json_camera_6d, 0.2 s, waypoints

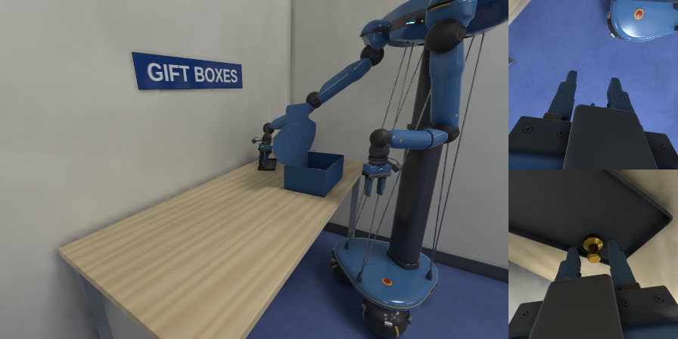R 55 -43 1539, -17 97 18, 52 24 -82, 40. L 491 94 970, 4 95 31, 98 -9 15, 44. Base. Camera 471, -4 -95 -31
{"right": {"position": [0.055, -0.043, 1.539], "rotation": [0.837, 0.044, 0.546, 0.521, 0.242, -0.819], "gripper": 0.040}, "left": {"position": [0.491, 0.094, 0.970], "rotation": [-0.168, -0.300, 0.939, 0.985, -0.093, 0.147], "gripper": 0.044}, "base": [0.000, 0.000, 0.000]}

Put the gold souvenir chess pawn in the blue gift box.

{"right": {"position": [0.056, -0.040, 1.541], "rotation": [0.837, 0.043, 0.546, 0.521, 0.242, -0.818], "gripper": 0.040}, "left": {"position": [0.491, 0.097, 0.971], "rotation": [-0.168, -0.300, 0.939, 0.985, -0.091, 0.147], "gripper": 0.044}, "base": [0.000, 0.000, 0.000]}
